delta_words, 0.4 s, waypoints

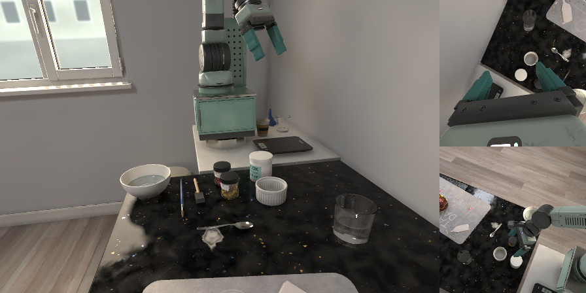R 136 13 732, 39 88 -26, -70 9 -71, 94. Camera 416, -1 36 93, 100 4 0

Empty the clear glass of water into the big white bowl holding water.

R right 23 down 114 near 109 tipnear 10 ccw 5 tipright 12
